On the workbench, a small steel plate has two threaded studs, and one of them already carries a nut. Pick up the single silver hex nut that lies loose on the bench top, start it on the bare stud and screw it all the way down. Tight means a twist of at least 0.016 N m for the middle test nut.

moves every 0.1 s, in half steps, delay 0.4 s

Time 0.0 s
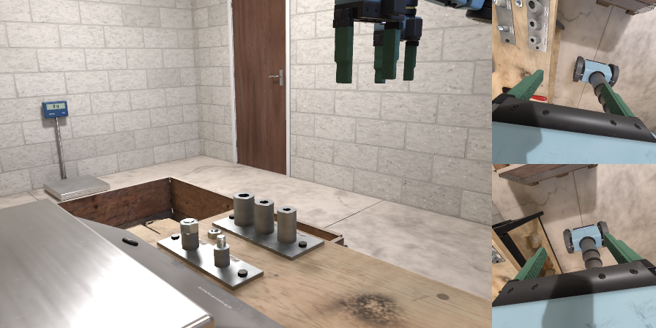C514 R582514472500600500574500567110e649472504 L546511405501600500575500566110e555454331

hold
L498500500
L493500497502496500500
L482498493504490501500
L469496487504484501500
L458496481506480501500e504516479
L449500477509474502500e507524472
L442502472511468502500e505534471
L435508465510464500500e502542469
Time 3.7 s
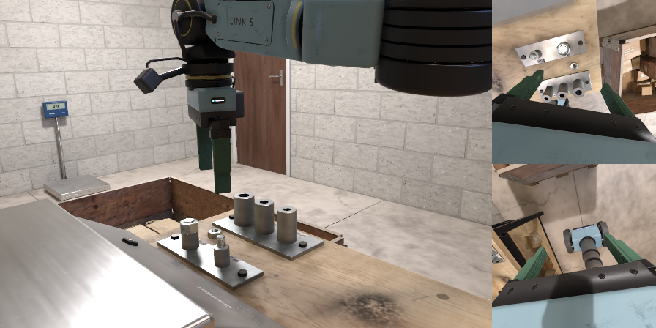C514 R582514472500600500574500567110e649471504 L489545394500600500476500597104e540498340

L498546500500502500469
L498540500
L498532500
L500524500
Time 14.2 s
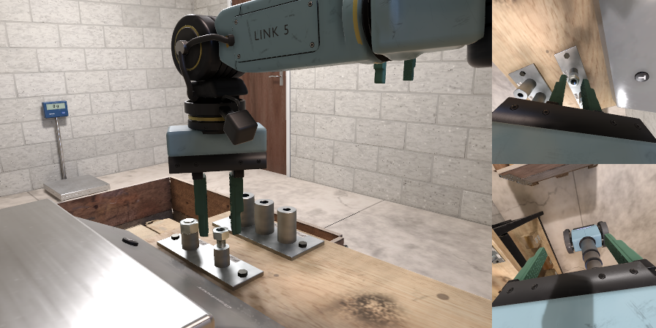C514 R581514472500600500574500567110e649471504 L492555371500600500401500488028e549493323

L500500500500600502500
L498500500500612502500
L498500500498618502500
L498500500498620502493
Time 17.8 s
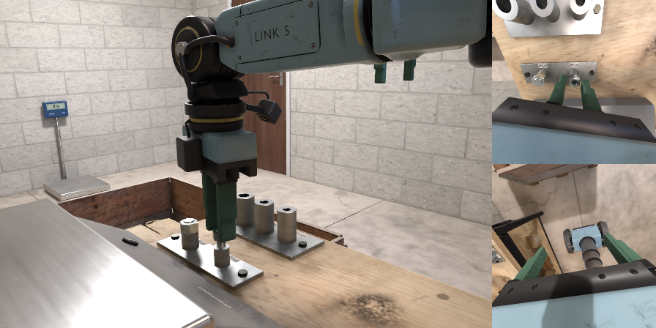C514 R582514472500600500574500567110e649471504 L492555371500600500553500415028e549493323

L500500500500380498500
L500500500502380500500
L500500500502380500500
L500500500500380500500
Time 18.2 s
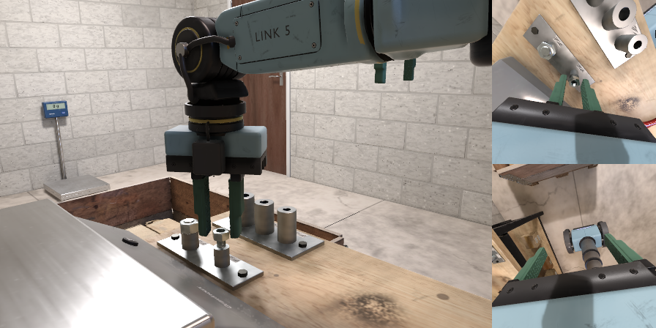C514 R581514472500600500574500567110e649471504 L492555370500600500600500500028e549493323

L500500500500380498500
L500500500502380498500
L500500500502380500500
L500500500502380500500
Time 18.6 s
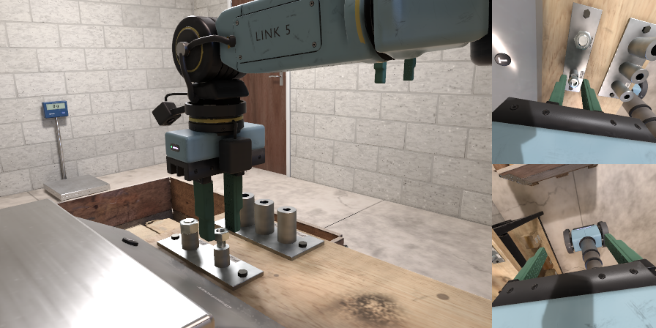C514 R582514472500600500574500567110e649471504 L492555370499600500562500578028e549493323

L500500500502380500500
L500500500502380500500
L500500500500380498500
L500500500500380498500
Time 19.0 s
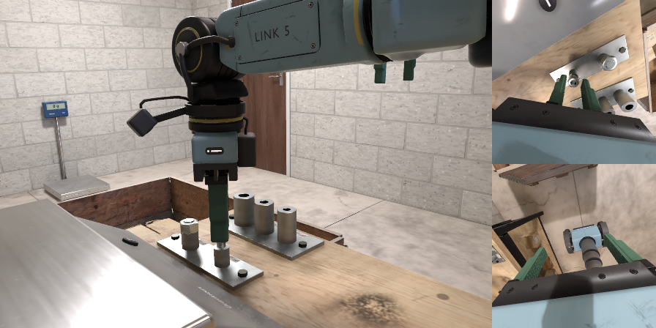C514 R582514472500600500574500567110e649471504 L492555370500600500488500599028e549493323

L500500500502380500500
L500500498502388500500
L500500500500430500500
hold
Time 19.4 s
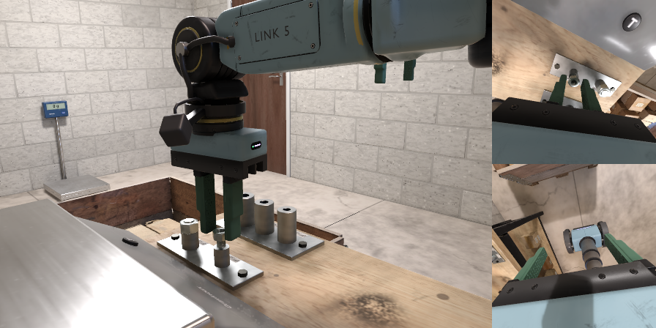C514 R582514472500600500574500567110e649471504 L492555371500600500415500553028e549493323

L500500500500496500500
hold
hold
L500500500500534500485
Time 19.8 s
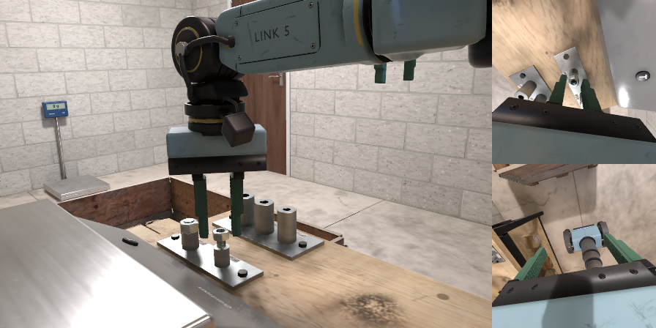C514 R582514472500600500574500567110e649471504 L492555370500600500400500491028e549493323

L500500500500570500500
L500500500500594500500
L498500502498610502500
L498500502498618502500
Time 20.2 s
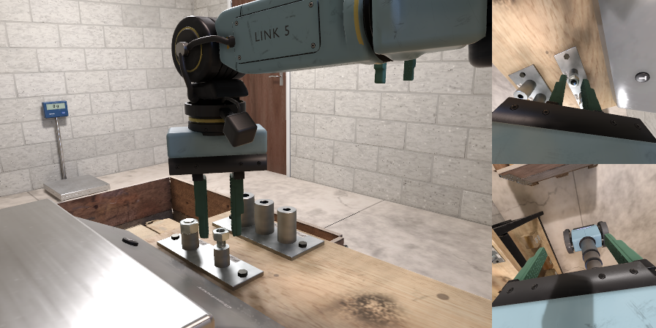C514 R582514472500600500575500567110e649471504 L492555370500600500400500493028e549493323

L498500502500620502493
L498500502500620500500
L498500502500620502504
L498500502500622502500
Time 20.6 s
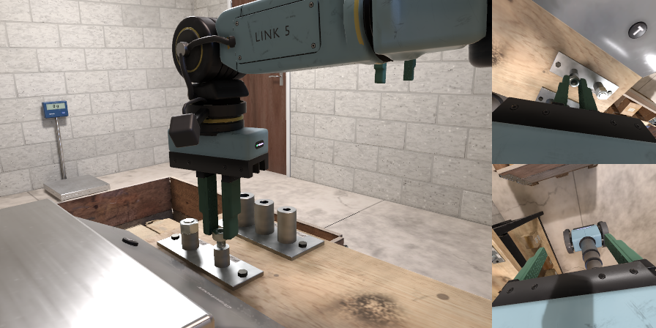C514 R582514472500600500574500567110e649471504 L492555370500600499422500562018e549493323

L498500502498620502500
L498500502498620502500
L498500502500620502500
L498500502500620500500
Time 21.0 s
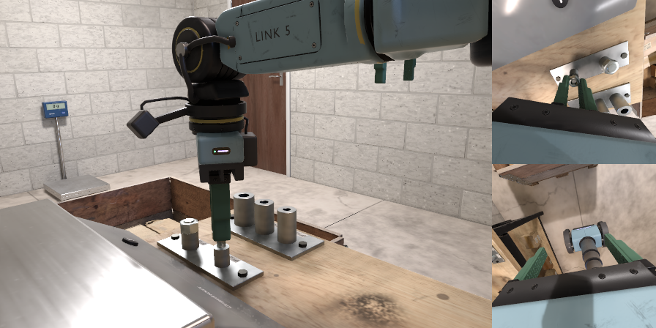C514 R582514472500600500574500567110e649471504 L492556370500600500511500599018e549493323

L498500502498620500500
L498500502500620502500
L498500502500620502500
L498500502500620502500
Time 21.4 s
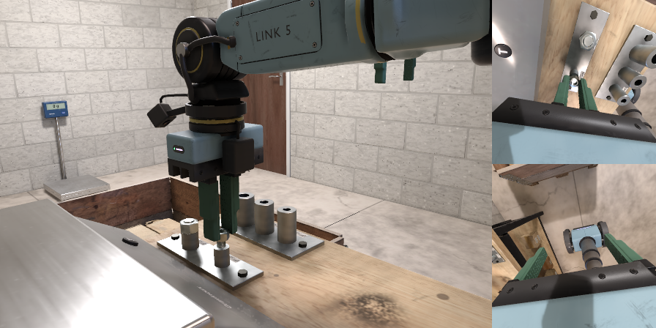C514 R582514472500600500574500567110e649471504 L492556370500600500578500562018e549492323

L498500502500620502500
L498500502500620502500
L500500502500620502500
L500500502500620502500
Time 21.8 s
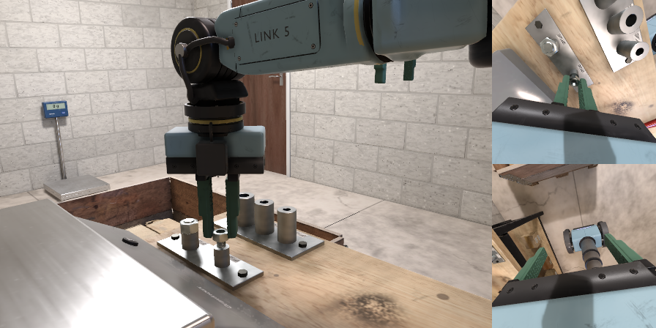C514 R582514472500600500575500567110e649471504 L492556370501600500597499478018e549493323

L500500502500620502500
L500500502500620502500
L500500502500612502500
L500500502500570502500
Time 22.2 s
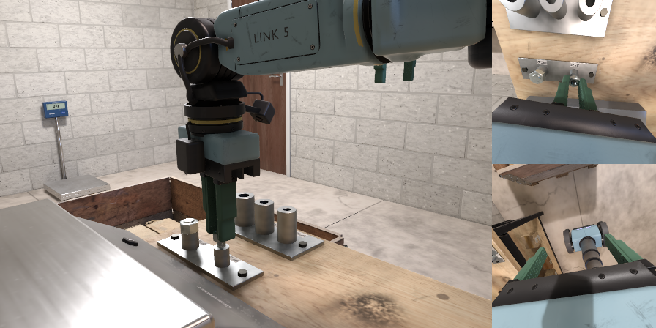C514 R581514472500600500575500567110e649471504 L492556370501600500543500410018e549493323

L500500502500526500500
hold
hold
L500500502500466500510
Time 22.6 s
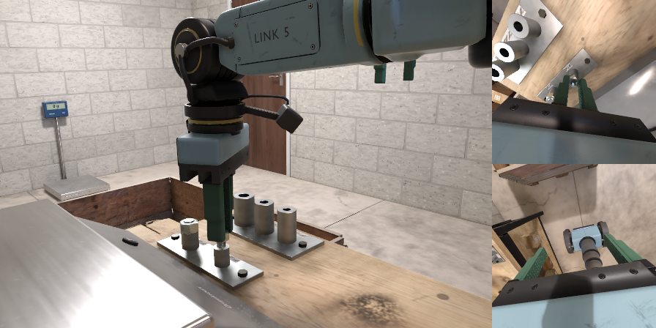C514 R581514472500600500574500567110e649471504 L492556370500600500463500407018e549493323

L500500502500432500500
L500500502502404500500
L500500498502388500500
L500500498502380498500
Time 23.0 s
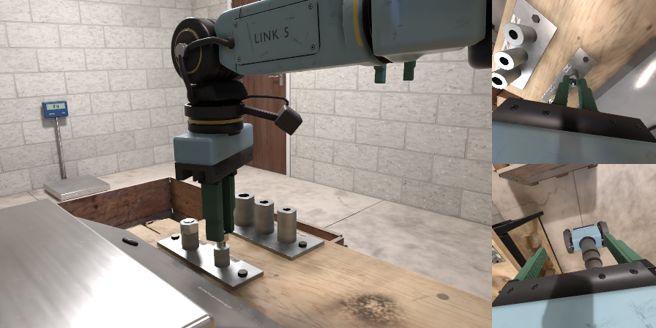C514 R582514472500600500574500567110e649471504 L492556370500600500460500408018e549493323

L500500500500380498500
L500500500500380498500
L500500500500380500500
L500500498500380500500
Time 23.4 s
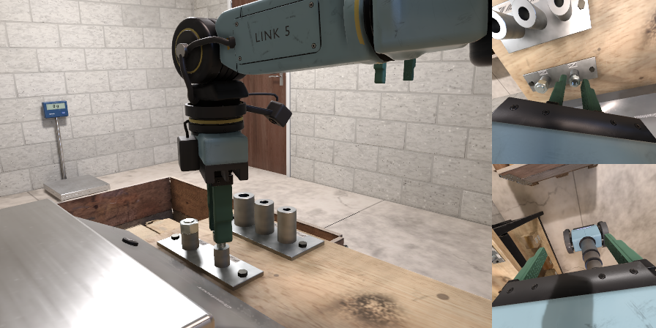C514 R582514472500600500575500567110e649471504 L492556370500600501544500410028e549493323

L500500500502380500500
L498500500502380500500
L500500500502380498500
L500500500502380498500
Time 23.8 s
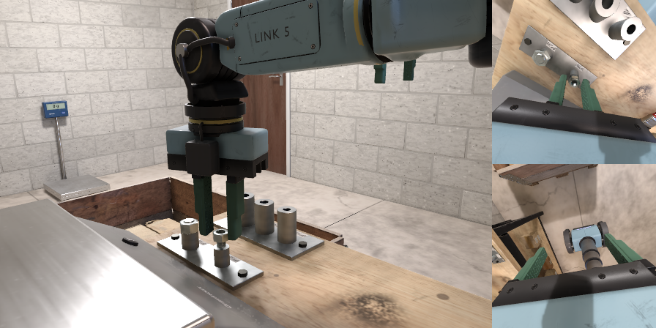C514 R582514472500600500574500567110e649471504 L492556370500600500598500478028e549493323

L500500500500380500500
L500500500500380500500
L500500500502380500500
L500500500502380500500
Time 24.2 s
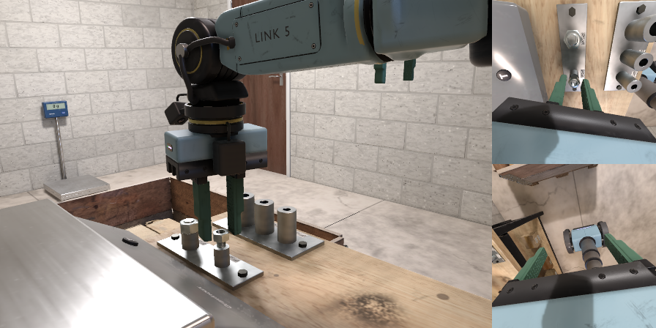C514 R582514472500600500574500567110e649471504 L492556370500600500584500554028e549493323

L500500500502380498500
L500500500502380498500
L500500500502382500500
L500500500500380500500
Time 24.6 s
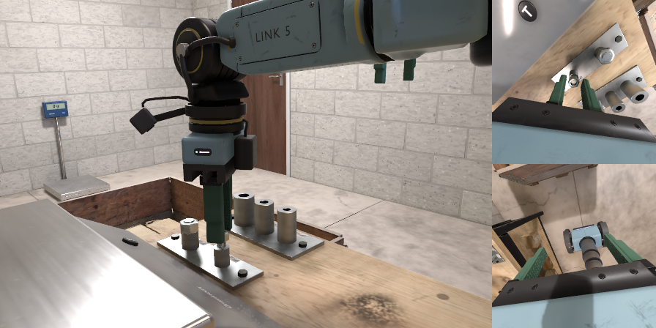C514 R582514472500600500574500567110e649471504 L492556370499600500511500599028e549493323

L502500500500380498500
L500502500502380500500
L500500500502388500500
L500500500500430500500
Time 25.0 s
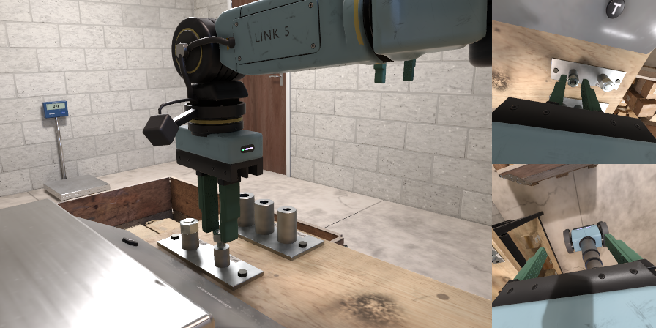C514 R581514472500600500574500567110e649471504 L492556370500600500429500571028e549493323

L500500500500474500500
hold
hold
L500500502500534500485
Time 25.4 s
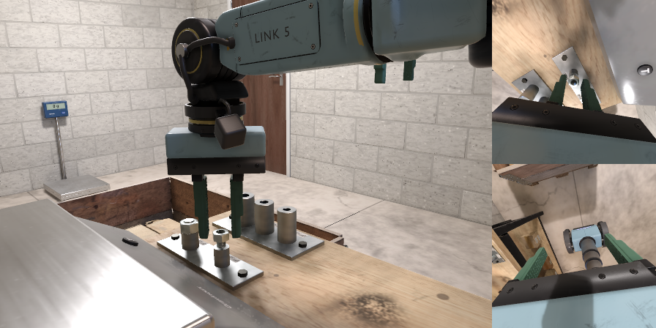C514 R582514472500600500575500567110e649471504 L492556370500600500400500492028e549493323

L500500502500570500500
L500500500500596500500
L498500500498610502500
L498500500498618502500
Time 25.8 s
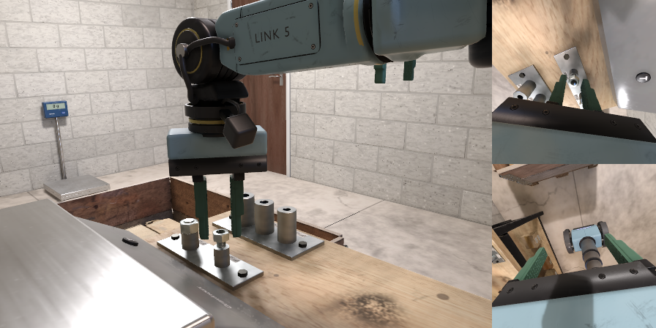C514 R582514472500600500575500567110e649471504 L492556370500600500400500493028e549493323

L498500500500620500500
L498500500500620500493
L496500501500620502500
L496500501498620502504
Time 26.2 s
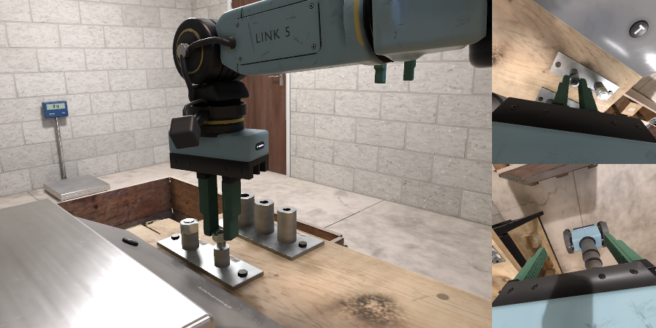C514 R582514472500600500574500567110e649471504 L492556370500600500429500571018e549493323

L496500503498620502500
L496500503500620502500
L496500503500620502500
L496500503500620502500
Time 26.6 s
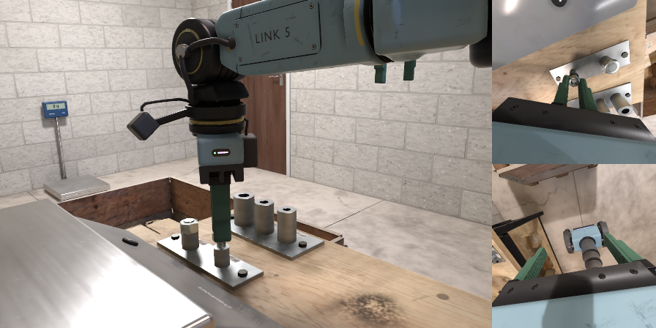C514 R582514472500600500574500567110e649471504 L492556370501600500511500599018e549493323

L497500505500620502500
L497500505500620502500
L499500504500620502500
L499500504500620502500
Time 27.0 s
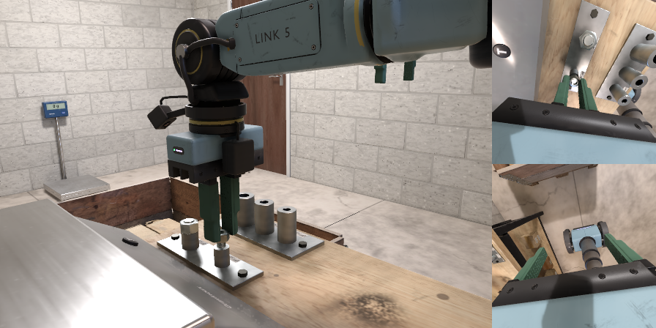C514 R582514472500600500575500567110e649471504 L492556370501600500585500553018e549493323

L499500504500620502500
L499500504500620502500
L501500504500620502500
L501500504500620500500
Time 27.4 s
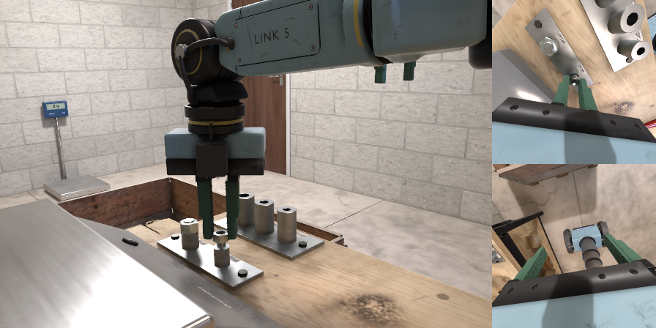C514 R581514472500600500574500567110e649471504 L492556370500600500597500478018e549493323

L501500504500620500500
L501500504500620500500
L500500502500612500500
L500500502500570500500
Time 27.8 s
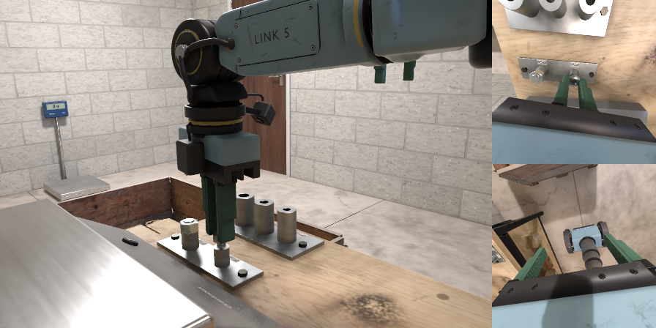C514 R581514472500600500575500567110e649471504 L492556370500600500543500410018e549493323

L500500502500526500500
hold
hold
L500500502500466500510
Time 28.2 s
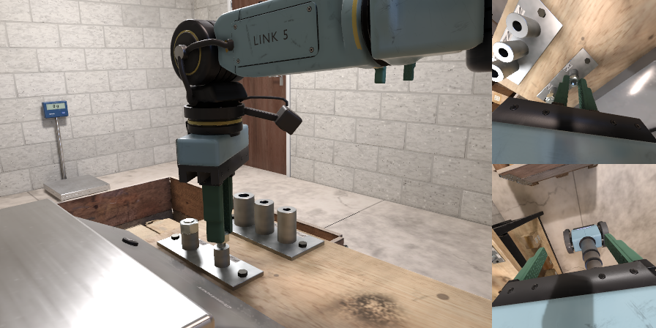C514 R582514472500600500575500567110e649471504 L492556370501600500460500408018e549494323

L500500502502432500500
L500500502502404500500
L500500498500388500500
L500500500500382500500
